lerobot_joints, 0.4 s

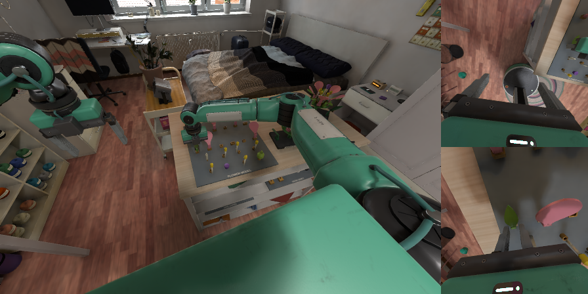R joints 79 27 -93 90 82 -82 67, 609 -82 882, -5 1 -100, -7 -100 -1, 22. L joints 103 46 -84 116 -76 100 -108, 502 192 1143, 0 0 -100, 0 -100 0, 110. Torso joints 660. Base. Camera 138 -18 1449, 60 -24 -76, -36 -93 1
{"right_j1.pos": 78.6, "right_j2.pos": 26.7, "right_j3.pos": -92.6, "right_j4.pos": 89.5, "right_j5.pos": 82.4, "right_j6.pos": -82.4, "right_j7.pos": 67.2, "right_grip.pos": 20, "left_j1.pos": 102.9, "left_j2.pos": 45.6, "left_j3.pos": -84.0, "left_j4.pos": 115.6, "left_j5.pos": -75.7, "left_j6.pos": 99.9, "left_j7.pos": -108.3, "left_grip.pos": 100, "t1.pos": 659.8, "forward.pos": 0.0, "left.pos": 0.0, "turn_left.pos": 0.0}

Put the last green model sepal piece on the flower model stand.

{"right_j1.pos": 78.2, "right_j2.pos": 26.6, "right_j3.pos": -92.7, "right_j4.pos": 89.1, "right_j5.pos": 82.1, "right_j6.pos": -82.1, "right_j7.pos": 67.0, "right_grip.pos": 15, "left_j1.pos": 102.9, "left_j2.pos": 45.6, "left_j3.pos": -84.0, "left_j4.pos": 115.7, "left_j5.pos": -75.7, "left_j6.pos": 99.9, "left_j7.pos": -108.3, "left_grip.pos": 100, "t1.pos": 659.8, "forward.pos": -0.1, "left.pos": 0.0, "turn_left.pos": 0.0}
